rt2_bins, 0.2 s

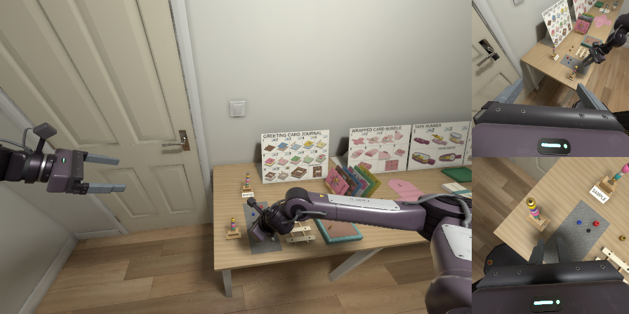R 439 -122 116, 37 24 -90, 68 -73 8, 25. L 497 277 419, 39 -68 -62, -88 -47 -5, 110. Base. Camera 140 -11 734, 77 -11 -63, -14 -99 0

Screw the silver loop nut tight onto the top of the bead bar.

0 126 112 119 115 142 147 198 128 128 128 128 128 128 0 128 128 128
